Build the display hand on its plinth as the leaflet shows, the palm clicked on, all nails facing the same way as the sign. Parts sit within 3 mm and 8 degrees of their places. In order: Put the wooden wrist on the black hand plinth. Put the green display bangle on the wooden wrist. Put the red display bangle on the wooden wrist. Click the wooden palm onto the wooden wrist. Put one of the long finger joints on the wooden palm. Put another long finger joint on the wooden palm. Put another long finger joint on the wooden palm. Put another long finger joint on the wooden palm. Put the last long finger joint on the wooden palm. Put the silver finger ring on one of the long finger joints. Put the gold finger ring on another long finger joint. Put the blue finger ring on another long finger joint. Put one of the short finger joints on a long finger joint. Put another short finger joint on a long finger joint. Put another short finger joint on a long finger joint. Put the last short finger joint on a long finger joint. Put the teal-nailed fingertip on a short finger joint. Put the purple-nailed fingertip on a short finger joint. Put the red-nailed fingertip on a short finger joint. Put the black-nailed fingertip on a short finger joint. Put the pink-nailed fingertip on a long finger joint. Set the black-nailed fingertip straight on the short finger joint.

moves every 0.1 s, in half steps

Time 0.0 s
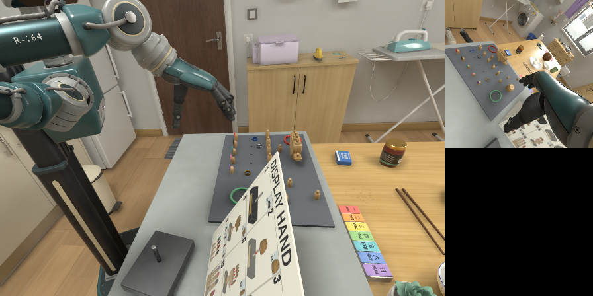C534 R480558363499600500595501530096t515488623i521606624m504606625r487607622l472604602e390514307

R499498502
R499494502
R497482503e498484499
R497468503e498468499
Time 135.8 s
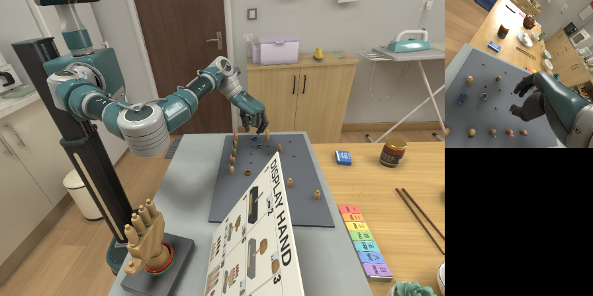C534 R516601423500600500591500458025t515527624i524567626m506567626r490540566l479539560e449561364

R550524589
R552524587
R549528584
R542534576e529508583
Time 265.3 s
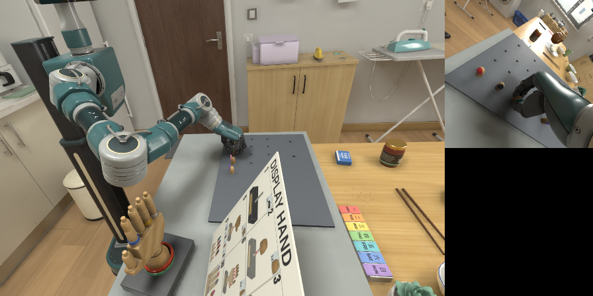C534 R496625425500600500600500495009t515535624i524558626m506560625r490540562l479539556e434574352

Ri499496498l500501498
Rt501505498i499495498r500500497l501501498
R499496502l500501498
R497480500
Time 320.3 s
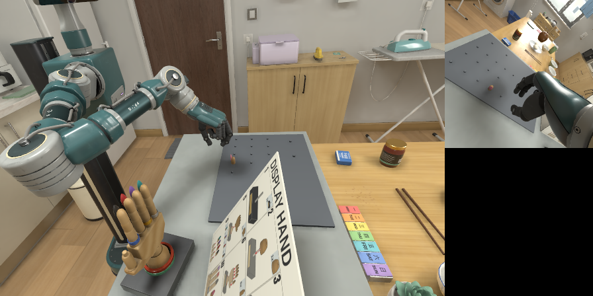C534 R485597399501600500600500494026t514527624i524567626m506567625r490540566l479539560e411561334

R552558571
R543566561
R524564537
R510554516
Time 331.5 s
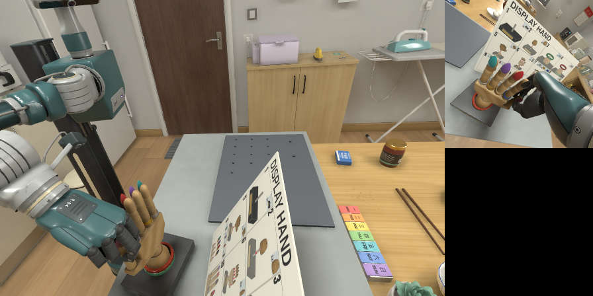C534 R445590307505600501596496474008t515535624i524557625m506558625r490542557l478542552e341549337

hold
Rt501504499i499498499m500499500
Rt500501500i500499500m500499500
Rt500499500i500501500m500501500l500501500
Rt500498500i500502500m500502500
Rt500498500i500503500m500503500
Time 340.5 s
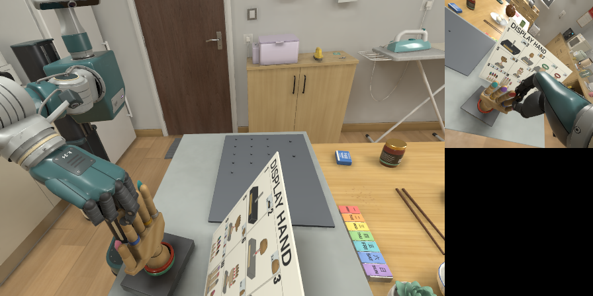C534 R446575313500600500597500475008t515535624i523559625m506559625r490540559l479540554e344544336

R500500503500526500500r500501498l500501498e500496500
R500498503500532500500
R500498503500532500500
R499500502499520502500r499501499l500501499
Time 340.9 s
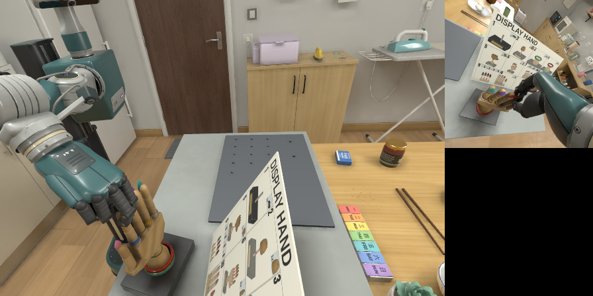C534 R446575313500600500590500456008t515535624i523559625m506559625r491540558l479540552e344542336

hold
R500500503500502500500
Rr500501499l500501499
hold
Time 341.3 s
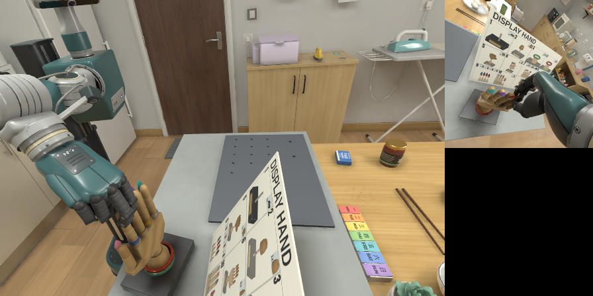C534 R446575313500600500588500452008t515535624i523559625m506559625r490542556l478542551e344542336

hold
hold
R499500504
hold
hold
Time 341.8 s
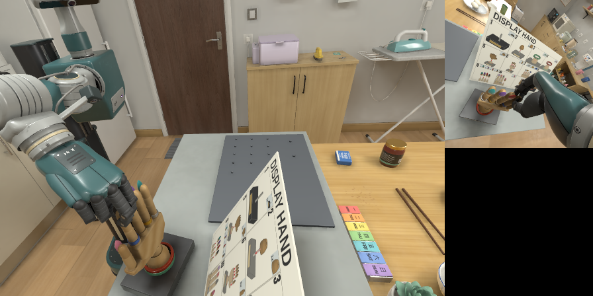C534 R446575313500600500588500452008t515535624i523559625m506559625r490542556l478542551e344542336

hold
Rt501504499i500497499m500497499r500501500
Rt501500500i500499500m500499500r500500499
Rt500499500i500501500m500501500r500499500
Rt500499500i500502500m500502500r500499500
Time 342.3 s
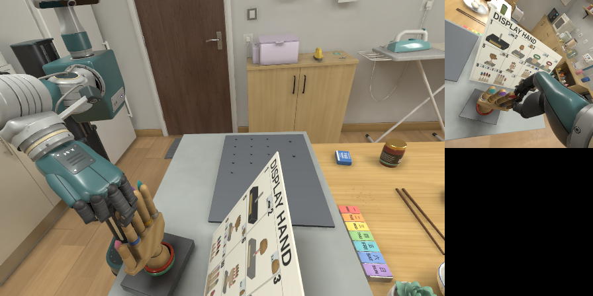C534 R446575313500600500588500452011t515533624i524559626m506559625r490541556l478542551e344542336

Rt500498500i500503500m500503500
Rt500498500i500503500m500503500r500501500
Rt500496500i500505500m500505500r500499502l500498503
Rr500499506l500499503
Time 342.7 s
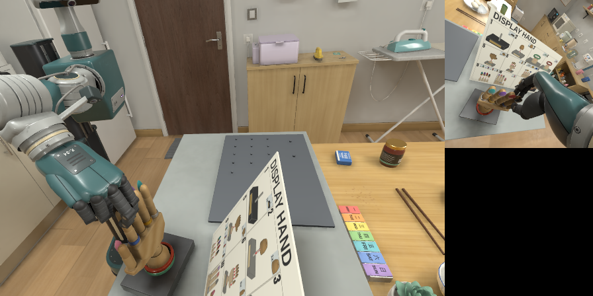C534 R446575313500600500588500452019t515530624i524564626m506564625r490541557l478541552e344542336

Rr500499505l501498506
Rl500500504
Rt500499500r500501504l500500503
Rl500500502
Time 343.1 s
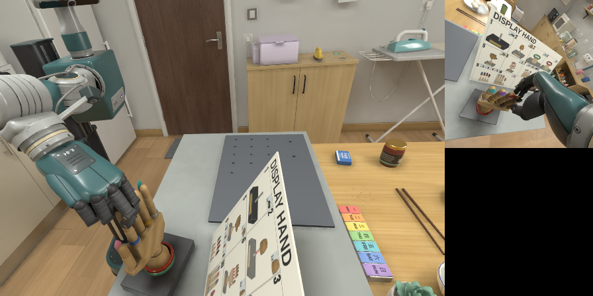C534 R446575313500600500588500452022t515529624i524566626m506566625r490541563l478540557e344542336

Rr500500502
Rr500500502
Rl500499501
R500488503t500498500i500502500m500502500r500499501
R500470503
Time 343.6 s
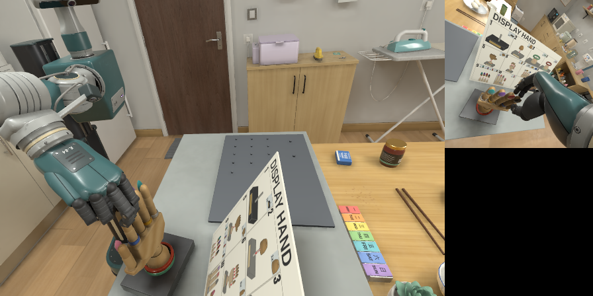C534 R446574313500600500588500452023t515528624i524566626m506566625r490541566l478539559e344542336

R499446502l501500501
R497426503
R489426501500492500500
R470444498500478500500
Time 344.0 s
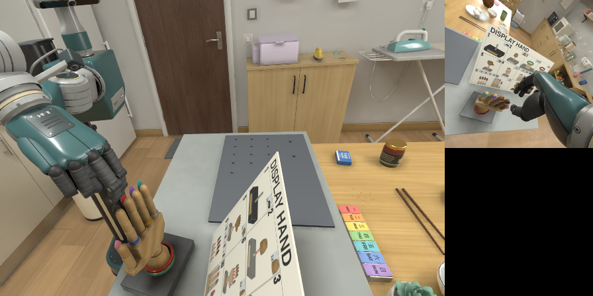C534 R445561313500600500589500454026t515527624i524568626m506568625r490540566l479539560e347541335

R456482493500474500500e475518507
R448528492500482500500
R454554495500490500500
R464554495
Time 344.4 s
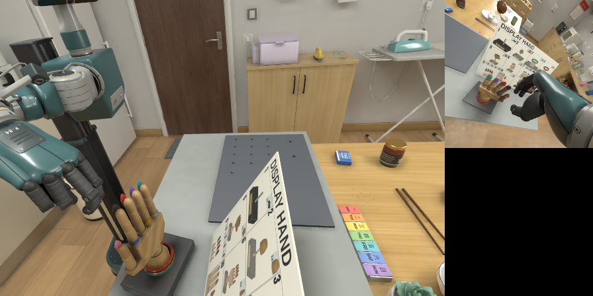C534 R434565311500600500595500468026t515527624i524568626m506568625r490540566l479539560e338545339

R480536499
R492516501
hold
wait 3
R503498503
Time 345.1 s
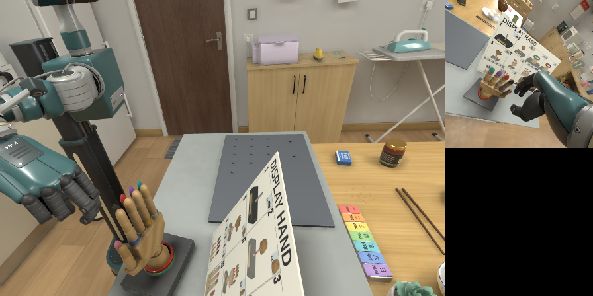C534 R432569311500600500595500468026t515527624i524568626m506568625r490540566l479539560e335546341

hold
R502498501
hold
hold
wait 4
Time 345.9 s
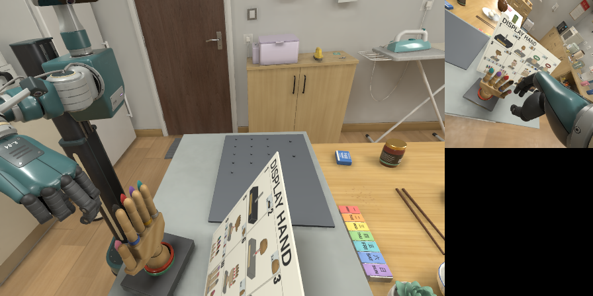C534 R433568311500600500595500468026t515527624i524568626m506568625r490540566l479539560e335546340

R485500503t500494500i500505500m500505500
R466500500t500489500i500511500m500511500
R446498498t500489500i500511500m500511500
R438500499
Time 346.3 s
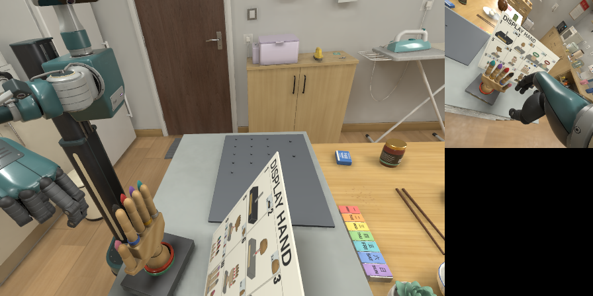C534 R424568310500600500595500467047t515516624i524578626m506578625r490540566l479539560e330546344

R442500497
R456500499
R476502500
hold
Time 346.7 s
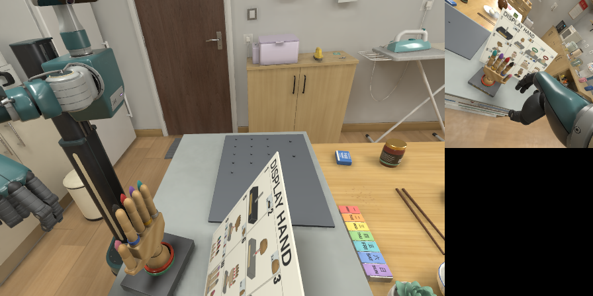C534 R416569310500600500595500468050t515515624i524579626m506580625r490540566l479539560e323548349

hold
hold
hold
hold
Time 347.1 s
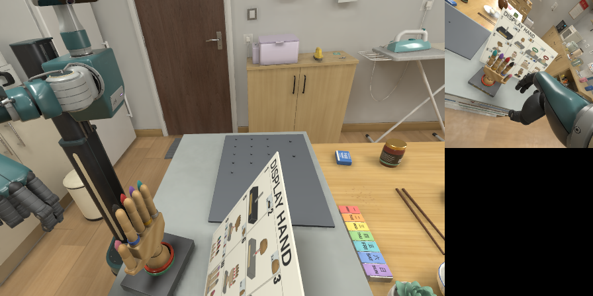C534 R416569310500600500595500468050t515515624i524579626m506580625r490540566l479539560e323548349

hold
hold
hold
hold
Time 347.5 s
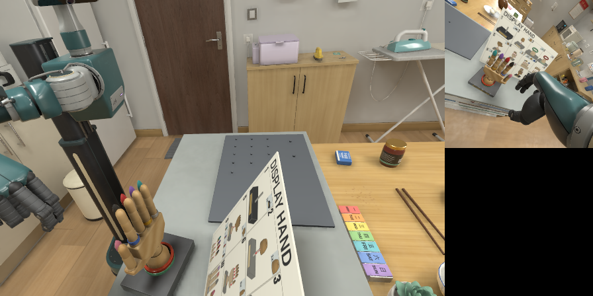C534 R416569310500600500595500468050t515515624i524579626m506580625r490540566l479539560e323548349

done
